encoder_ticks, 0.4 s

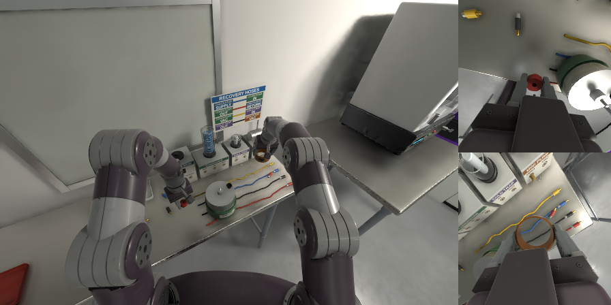R joints -4 46 11 57 0 46 0, 660 -145 227, 32 2 -95, 7 -100 0, 76. L joints 4 20 26 106 1 28 31, 413 211 149, 1 -1 -100, 58 -81 1, 31. Torso joints 826. Base. Camera 26 3 817, 73 2 -69, 3 -100 0
2000,2577,2178,2701,2047,2569,2051,76,2092,2274,2338,3259,2056,2364,2402,31,826,0,0,2048

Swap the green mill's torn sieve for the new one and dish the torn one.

2000,2577,2178,2700,2047,2569,2051,67,2013,2274,2290,3211,2051,2467,2902,0,826,0,0,2048
